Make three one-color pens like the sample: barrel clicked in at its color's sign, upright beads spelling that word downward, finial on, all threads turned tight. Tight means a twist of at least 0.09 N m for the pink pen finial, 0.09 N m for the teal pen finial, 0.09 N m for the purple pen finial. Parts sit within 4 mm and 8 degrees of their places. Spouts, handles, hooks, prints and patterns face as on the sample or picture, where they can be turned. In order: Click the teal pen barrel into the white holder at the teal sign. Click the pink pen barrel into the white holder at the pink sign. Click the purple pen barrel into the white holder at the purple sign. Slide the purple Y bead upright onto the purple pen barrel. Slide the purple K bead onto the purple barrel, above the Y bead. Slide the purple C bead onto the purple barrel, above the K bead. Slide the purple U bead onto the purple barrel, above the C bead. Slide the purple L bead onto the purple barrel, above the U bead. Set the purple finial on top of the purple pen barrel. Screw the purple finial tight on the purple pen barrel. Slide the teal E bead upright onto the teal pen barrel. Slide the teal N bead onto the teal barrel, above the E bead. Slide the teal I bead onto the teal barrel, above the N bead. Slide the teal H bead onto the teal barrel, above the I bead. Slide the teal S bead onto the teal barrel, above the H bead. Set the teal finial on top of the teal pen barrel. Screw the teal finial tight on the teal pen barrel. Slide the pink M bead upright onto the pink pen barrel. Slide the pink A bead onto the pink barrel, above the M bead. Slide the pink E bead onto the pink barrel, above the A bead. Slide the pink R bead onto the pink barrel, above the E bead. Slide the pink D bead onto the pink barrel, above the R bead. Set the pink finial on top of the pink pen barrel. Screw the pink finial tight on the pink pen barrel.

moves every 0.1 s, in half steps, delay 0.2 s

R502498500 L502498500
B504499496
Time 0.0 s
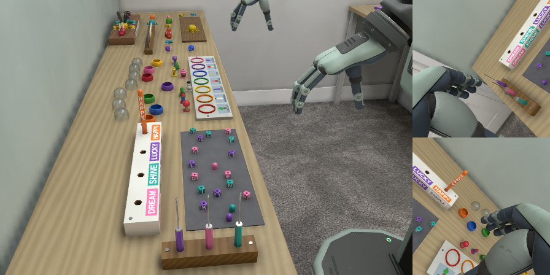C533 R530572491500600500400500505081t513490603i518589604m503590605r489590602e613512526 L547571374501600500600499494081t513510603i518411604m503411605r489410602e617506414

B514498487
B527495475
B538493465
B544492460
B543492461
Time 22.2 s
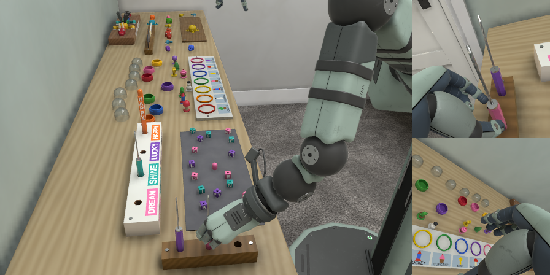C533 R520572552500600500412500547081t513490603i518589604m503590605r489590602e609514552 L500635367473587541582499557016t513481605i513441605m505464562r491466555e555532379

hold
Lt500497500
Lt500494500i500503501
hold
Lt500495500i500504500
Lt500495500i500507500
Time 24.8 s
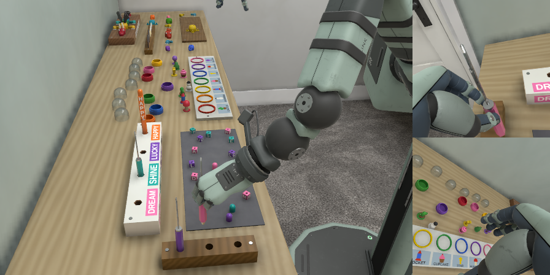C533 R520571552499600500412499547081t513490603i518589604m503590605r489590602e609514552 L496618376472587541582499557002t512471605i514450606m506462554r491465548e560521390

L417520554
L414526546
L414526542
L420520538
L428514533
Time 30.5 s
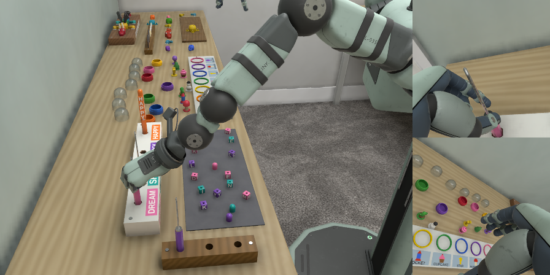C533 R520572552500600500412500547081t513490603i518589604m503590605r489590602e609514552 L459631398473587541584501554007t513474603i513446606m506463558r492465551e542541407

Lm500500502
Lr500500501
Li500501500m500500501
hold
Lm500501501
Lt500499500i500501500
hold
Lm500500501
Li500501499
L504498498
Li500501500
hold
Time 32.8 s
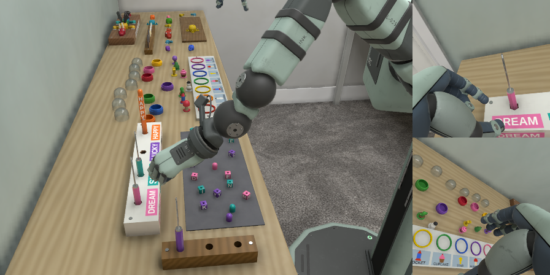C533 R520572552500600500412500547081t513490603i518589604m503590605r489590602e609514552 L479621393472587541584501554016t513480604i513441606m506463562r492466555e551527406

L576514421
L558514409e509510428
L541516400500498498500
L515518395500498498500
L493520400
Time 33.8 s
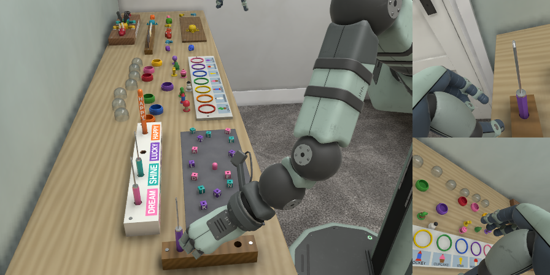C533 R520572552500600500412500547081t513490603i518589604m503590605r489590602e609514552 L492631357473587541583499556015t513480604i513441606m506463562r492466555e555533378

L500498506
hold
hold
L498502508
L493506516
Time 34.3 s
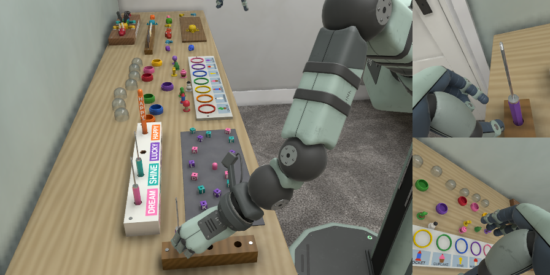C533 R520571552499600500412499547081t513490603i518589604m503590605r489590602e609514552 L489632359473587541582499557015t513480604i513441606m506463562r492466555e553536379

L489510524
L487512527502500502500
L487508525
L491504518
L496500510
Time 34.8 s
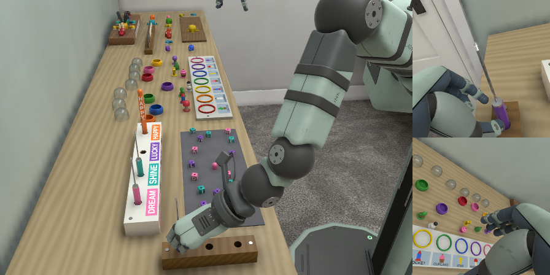C533 R520572552500600500412500547081t513490603i518589604m503590605r489590602e609514552 L486635364472586542582499557015t513480604i513441606m506463562r492466555e551537381

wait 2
Li500503500
Lt500496500i500506500
Li500506500
Lt500496500i500506499
Lt500496500i501506500
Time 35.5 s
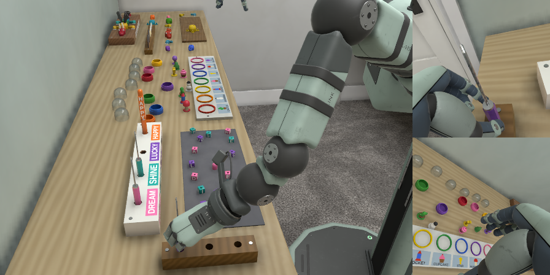C533 R520572552500600500412500547081t513490603i518589604m503590605r489590602e609514552 L485636366472586542582499557014t513480604i513443606m506463562r492466555e550538382

Li501506500
Lt500497500
Lt500496500i501506500
Lt500497499i500504498
Lt500494498i501508497m500500497r500500498
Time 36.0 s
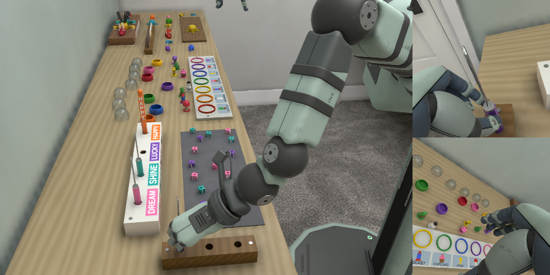C533 R520572552500600500412500547081t513490603i518589604m503590605r489590602e609514552 L485636366472586542582499557005t513475604i514451606m506463562r492466555e550538382

hold
Lt501491498i501508498r500500497
Lm500500497
Lr500500498
hold
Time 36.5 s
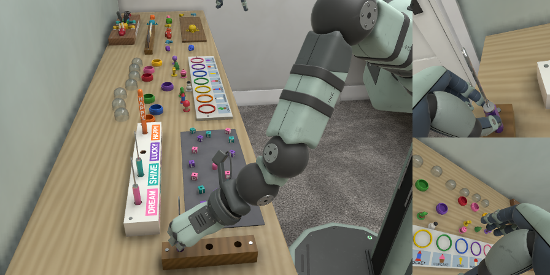C533 R520572552500600500412500547081t513490603i518589604m503590605r489590602e609514552 L485636366472586542582499557004t513474604i514453606m506463560r492466553e550538382

L502496500m500500497r500500498
L502486500
L502470502
L502446508m500500498r500499498
L501432522
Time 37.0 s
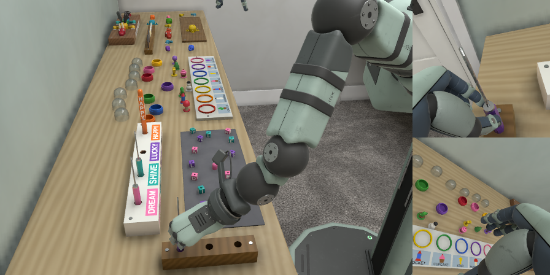C533 R520572552500600500412500547081t513490603i518589604m503590605r489590602e609514552 L485635366472586542582499557003t513474604i513453606m506463556r492466550e550537382

L495448556
L490476590
L485492609
L485496611
L487498610e492494586
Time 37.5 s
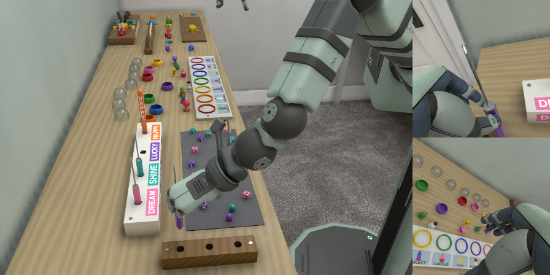C533 R520571552499600500412499547081t513490603i518589604m503590605r489590602e609514552 L484623376472586542582499557003t513474604i513453606m506463554r492465549e553527391

L489498608
L487498610
L487498608
L487498608
L487498608
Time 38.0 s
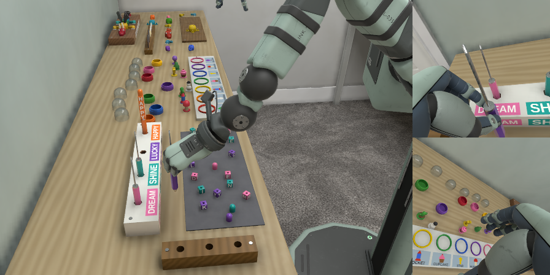C533 R520572552500600500412500547081t513490603i518589604m503590605r489590602e609514552 L480623405472587541582499557003t513474604i513453606m506463554r492465549e553525412

L485498607
L479498605
L461500596e495534560
L440502579
L425504555500500500500
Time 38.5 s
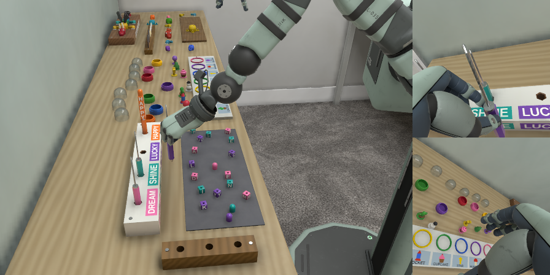C533 R520572552500600500412500547081t513490603i518589604m503590605r489590602e609514552 L475623433472587541582499557003t513474604i513453606m506463554r492465549e554528430

L420504530
L437502511
L462500504
L486498501
hold
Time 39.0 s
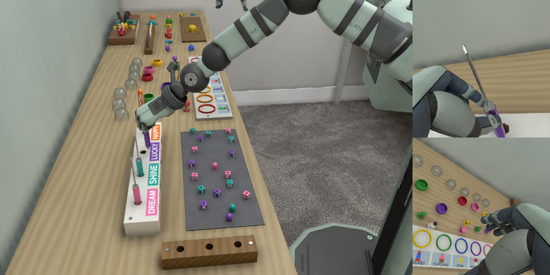C533 R520572552500600500412500547081t513490603i518589604m503590605r489590602e609514552 L457625447473587541582499557003t513474604i513453606m506463554r492465549e548540435

hold
hold
hold
hold
L502500496
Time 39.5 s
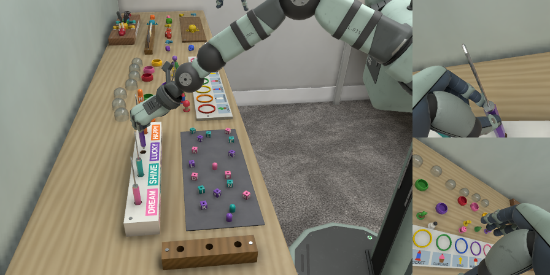C533 R520572552499600500412500547081t513490603i518589604m503590605r489590602e609514552 L455625447473587541582499557003t513474604i513453606m506463554r492465549e547541435

hold
hold
hold
L500502498500500502500
L500508496500500504500
L502514496500500504500
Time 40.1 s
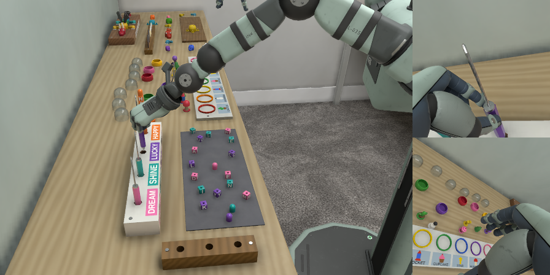C533 R520572552500600500412500547081t513490603i518589604m503590605r489590602e609514552 L455625447473587541582499557003t513474604i513453606m506463554r492465549e547542435

L502518496
L502526498502500502500
L502534498
L502534498
L502530498
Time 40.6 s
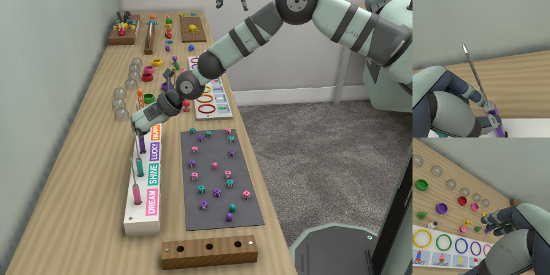C533 R520572552500600500412500547081t513490603i518589604m503590605r489590602e609514552 L455630446471586541583501556003t513474604i513453606m506463554r492465549e546544435

L502516498
hold
hold
hold
hold
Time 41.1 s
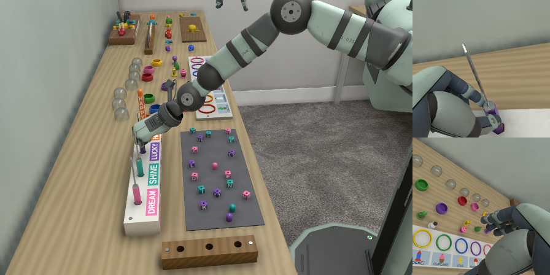C533 R520572552500600500412500547081t513490603i518589604m503590605r489590602e609514552 L455636446470586541582501556003t513474604i513453606m506463554r492465549e544549435

L502504500t501485495i503516493m500500501r500499500
L504510500t503476490i505525487
L506514500t504470486i507530482m500499500
L506518498r500500499
L506524498t503470486m500500498
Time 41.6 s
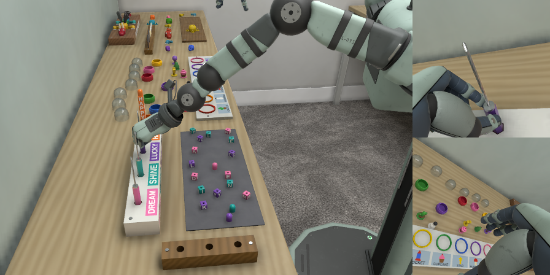C533 R520572552500600500412500547081t513490603i518589604m503590605r489590602e609514552 L455636446470586541582502557002t513473604i514454606m506463555r492465548e544549435

L508530498t503471486m500500499r500499499
L508534498
L510540498
L510546498
L510544500
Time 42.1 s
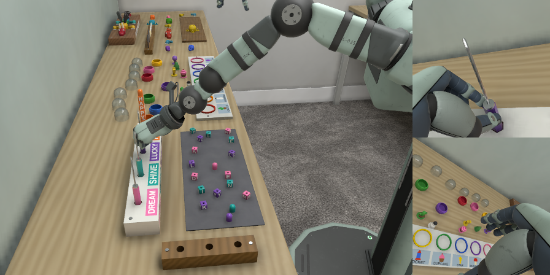C533 R521571552499600500412499547081t513490603i518589604m503590605r489590602e609514552 L455637446468585542582503556002t514472604i514454606m506462553r492464547e543551435

hold
hold
hold
hold
L506518500
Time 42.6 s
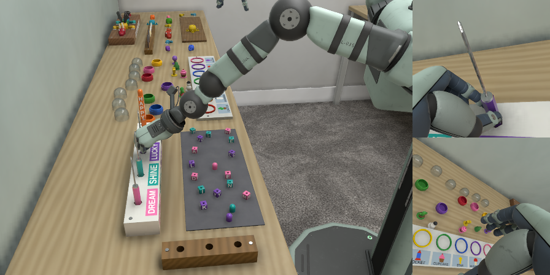C533 R521572552499600500412499547081t513490603i518589604m503590605r489590602e609514552 L456640446468585542582503556001t516472604i513453606m506462553r492463547e543552435

L504508500
L500500500
L500492500
L500492498
L500492498
hold
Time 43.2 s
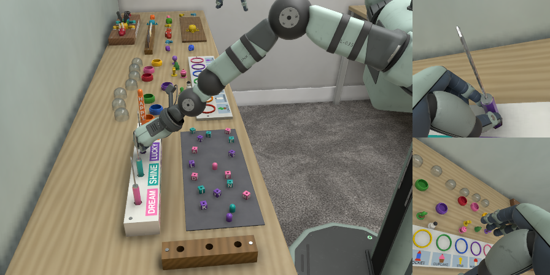C533 R520572552500600500412500547081t513490603i518589604m503590605r489590602e609514552 L455639446470586541583501556002t514472604i513453606m506462553r492463547e543551435

hold
L504498498
Lt503471486m500500499r500500499
hold
hold
hold
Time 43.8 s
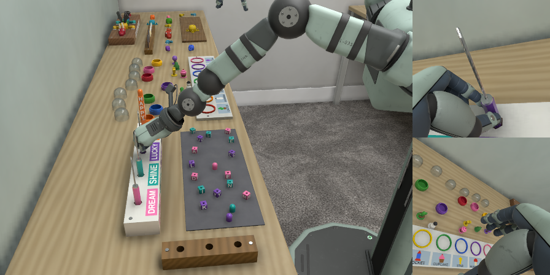C533 R520572552500600500412500547081t513490603i518589604m503590605r489590602e610514552 L455639446470586541582502557002t514472604i513453606m506462553r492463547e543551435

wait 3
Lt503472487i506529484
Lt502486495i503515494
Lt499500500i499500500
Lt500501500i499500500
Li498500500
Lt500500499i500500499
Lt500501499i500499499
Lt500505500i500495499m500500501r500500501
Lt499509500i500489498m500501504r500501504
Lt499507501i500490500m500502505
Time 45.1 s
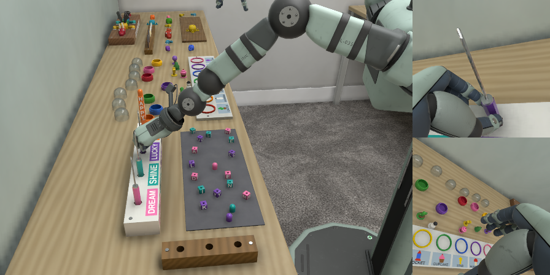C533 R520572552500600500412500547081t513490603i518589604m503590605r489590602e609514552 L456639446470586541583501556006t514475604i513451606m506462552r492463546e543551435

Lt499503500i500494500m500500505r500501504
Lt499499501m499500505r500501504
Lt499498500m499500505r500501504
Lr500501504
Lm500500502
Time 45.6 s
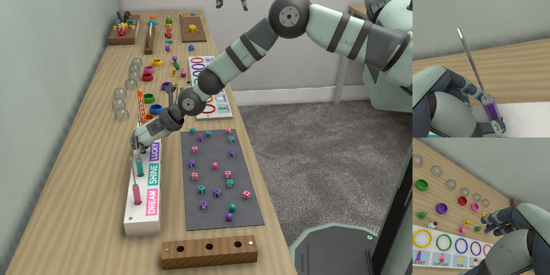C533 R520572552500600500412500547081t513490603i518589604m503590605r489590602e609514552 L456639446470586541583501556017t513482604i513441605m506463558r492465551e543551435

hold
Li499501500
hold
L502490498
L502476498
L520462493
L547456484
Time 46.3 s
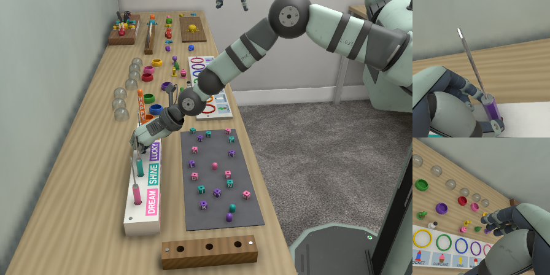C533 R520572552500600500412500547081t513490603i518589604m503590605r489590602e609514552 L456639446470586541583501556015t513480604i512441605m505464562r492466555e543550435

L575462485
L594478494e536438504
L592494496498504500500e526452493
L575504489496514500500
L551510480494524500500
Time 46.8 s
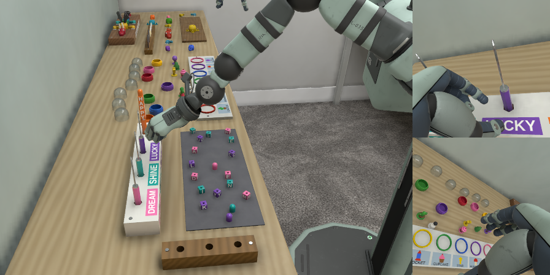C533 R520572552500600500412500547081t513490603i518589604m503590605r489590602e610514552 L469630444470586541582502557015t513480604i512441605m505464562r492466555e550536435

L533512476492532500500
L523512473492536500500
L521510471492536500500
L521510469492536500500
L521512469492536500500
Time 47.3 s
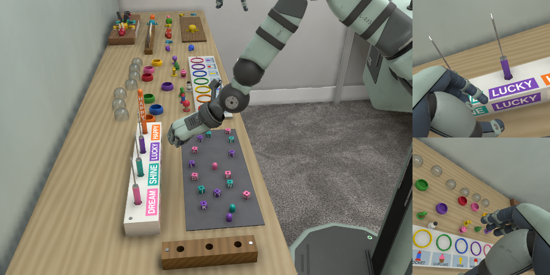C533 R520572552500600500412500547081t513490603i518589604m503590605r489590602e609514552 L482632440479588542593504537015t513480604i512441605m505464562r492466555e551531429

L521514469490538500500
L521512469490538502500
L521512469492538502500
L521512469492538500500
L521512469492536500500
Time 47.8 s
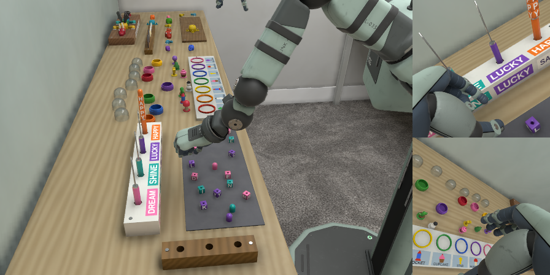C533 R520572552500600500412500547081t513490603i518589604m503590605r489590602e609514552 L488635432493591540600506504015t513480604i512441605m505464562r492466555e547533418

L523512469490536500500
L523512469490536502500
L521512471492538502500
L521514471492538500500
L521514469492536500500
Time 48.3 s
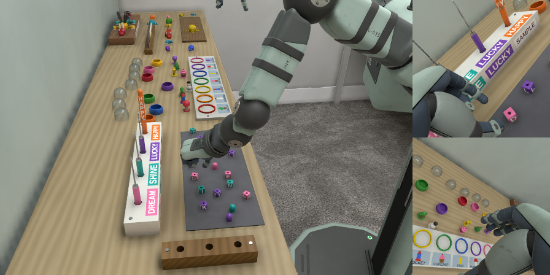C533 R520572552500600500412500547081t513490603i518589604m503590605r489590602e609514552 L494639424505594533596505471015t513480604i512441605m505464562r492466555e544537409

L523514469492536500500
L523512471490536502500
L521512473490534502500
L519510475492532500500
L517508479494526500500
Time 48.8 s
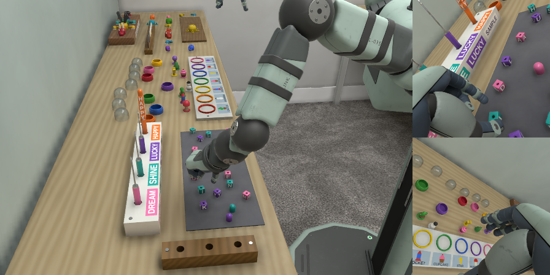C533 R520572552500600500412500547081t513490603i518589604m503590605r489590602e609514552 L499643416514596523581502441015t513480604i512441605m505464562r492466555e542543403

L513504487496516500500
L508502494498508500500
hold
hold
hold
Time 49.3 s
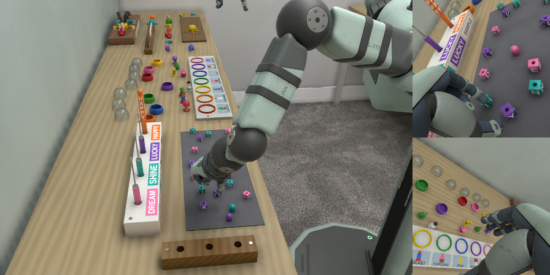C533 R520572552500600500412500547081t513490603i518589604m503590605r489590602e609514552 L503645411518597515567499426015t513480604i512441605m505464562r492466555e541546400

hold
hold
L502498502
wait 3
L504504504
L506512506
L510524508500498500500
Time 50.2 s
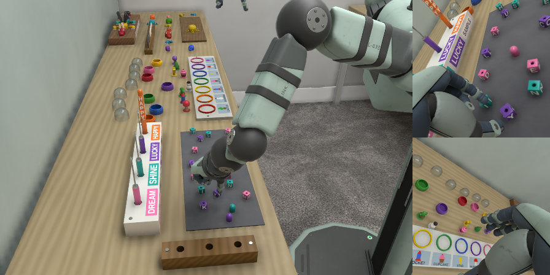C533 R520572552500600500412500547081t513490603i518589604m503590605r489590602e609514552 L503645411518597515567499426015t513480604i512441605m505464562r492466555e541546401

L512530511
L510528508
L508518506
L504508502
hold
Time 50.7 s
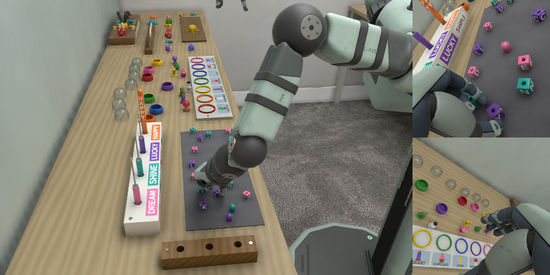C533 R520572552500600500412500547081t513490603i518589604m503590605r489590602e609514552 L504651414518597515568499426015t513480604i512441605m505464562r492466555e539550402

hold
Lt500499500i500502500
Lt500496500i500505500
hold
Lt500496500i500505500
Lt500496500i501505500
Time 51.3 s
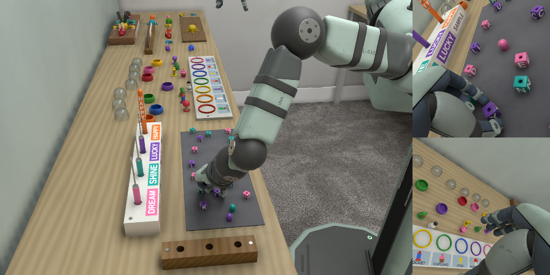C533 R520572552500600500412500547081t513490603i518589604m503590605r489590602e609514552 L505652414518597515568499426012t513478604i512443605m505464562r492466555e539550402

Li501505500
Lt500497500i501505500
Lt499496500i500505500
Lt500497499i500504499
Lt501493498i501507497m500500498r500500498
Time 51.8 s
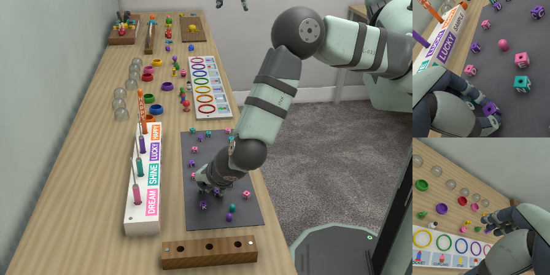C533 R520572552500600500412500547081t513490603i518589604m503590605r489590602e609514552 L505652414518597515568499427005t513474604i513449606m505464562r492466555e539550402

Lm500500497
Lt501491498i501508498r500500497
Lm500500497
Lm500500497r500500498
Lr500500498
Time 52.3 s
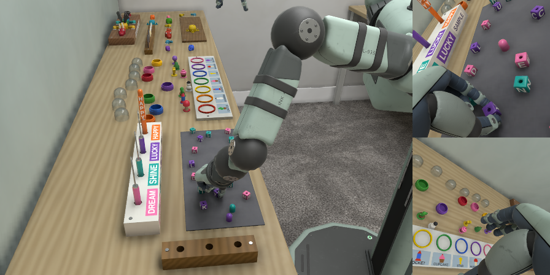C533 R520572552500600500412500547081t513490603i518589604m503590605r489590602e609514552 L505652414518597515568499426004t513473604i513450605m505463559r492466553e539550402

L502498500
L502486500m500500497r500500498
L500470502500498500500
L490450510500494500500
L475434519500486500500m500499499r500499498
